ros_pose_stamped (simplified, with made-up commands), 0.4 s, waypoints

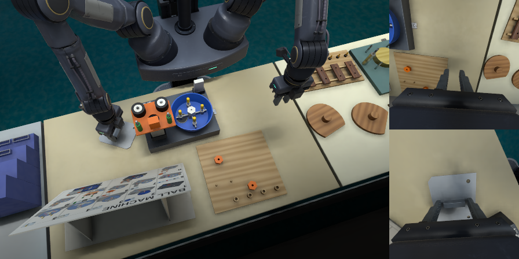R 313 -374 20, 0 0 -100, -84 54 0, 65. L 444 209 197, 0 0 -100, -2 100 0, 25. Base. Camera 781 -185 913, -40 11 -91, 27 96 0
right_pose: {position: {x: 0.3131, y: -0.3737, z: 0.0204}, orientation: {x: -0.481, y: 0.877, z: 0.001, w: 0.000}}
right_gripper: {position: 0.0646}
left_pose: {position: {x: 0.4441, y: 0.2092, z: 0.1968}, orientation: {x: -0.009, y: 1.000, z: 0.001, w: 0.001}}
left_gripper: {position: 0.0251}
base: {forward: 0.0000, left: 0.0000, turn_left: 0.000}

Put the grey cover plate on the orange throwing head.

right_pose: {position: {x: 0.3129, y: -0.3742, z: 0.0208}, orientation: {x: -0.481, y: 0.877, z: -0.002, w: -0.001}}
right_gripper: {position: 0.0246}
